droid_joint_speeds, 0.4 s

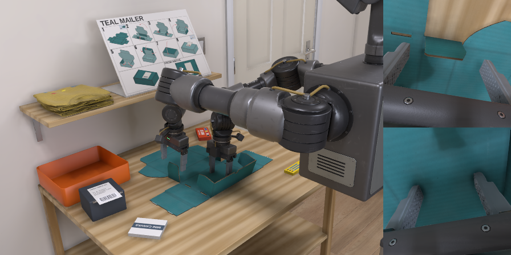R joints 86 -9 -114 56 -62 12 64, 571 36 16, -1 12 -99, -100 -8 0, 70. L joints 95 11 -117 61 -65 10 57, 669 178 81, 14 1 -99, 99 7 14, 96. Torso joints 730. Camera -368 898 714, 73 -57 -37, -63 -77 -6

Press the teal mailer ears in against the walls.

[0.00, 0.01, 0.00, 0.01, 0.00, -0.01, 0.01, 0.36, -0.17, 0.00, -0.01, -0.03, 0.11, -0.12, -0.01, 0.13, 0.001]
